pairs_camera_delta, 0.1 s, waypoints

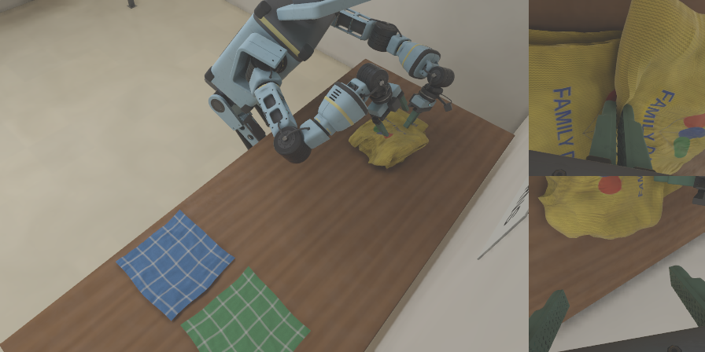R 433 -185 1276, 55 51 66, 63 -77 8, 100. L 559 -201 1501, -36 75 56, -70 18 -69, 4. Base. Camera 1903, 4 -61 -79

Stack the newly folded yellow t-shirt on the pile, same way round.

R: position x=+1 y=+1 z=+1 rotation rx=+0.5 ry=-0.3 rz=-0.1 | L: position x=+4 y=-7 z=+3 rotation rx=-1.9 ry=-3.0 rz=-0.1 grip=-3 | base forward=+0 left=+1 turn_left=+0.0
